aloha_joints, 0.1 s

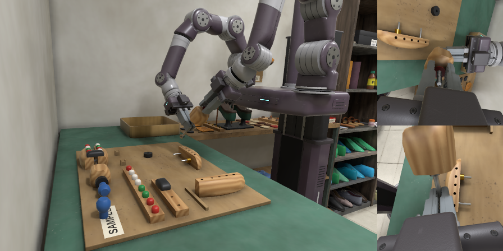R joints 0 28 47 83 58 54 -153, 395 -35 124, -17 68 -71, 97 25 0, 7. L joints 1 4 43 119 99 43 -88, 378 47 205, 30 -66 -69, 0 -72 69, 19. Torso joints 790. Base. Camera 778 733 298, -43 -88 -19, -90 44 3
[0.024, 0.077, 0.744, 2.080, 1.734, 0.746, -1.544, 0.21, -0.004, 0.494, 0.814, 1.444, 1.013, 0.940, -2.674, 0.07, 0.790, 0.000, 0.000, 0.000]

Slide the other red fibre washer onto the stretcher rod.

[0.017, 0.086, 0.747, 2.069, 1.741, 0.745, -1.544, 0.00, -0.003, 0.494, 0.813, 1.443, 1.015, 0.942, -2.674, 0.00, 0.790, 0.000, 0.000, 0.000]
